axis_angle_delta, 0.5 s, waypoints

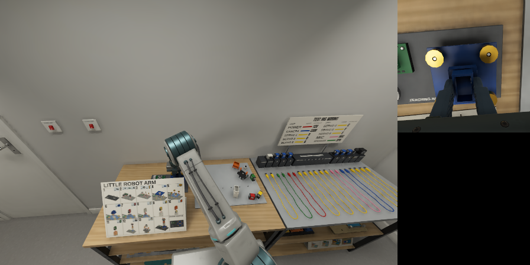R 607 217 88, 0 0 -100, -9 -100 0, 26. Base. Camera 10 139 858, 82 -10 -57, -12 -99 0

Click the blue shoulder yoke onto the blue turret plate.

position: 0.0 0.0 0.4; gripper: 0.0
base: 0.0 0.0 0.0
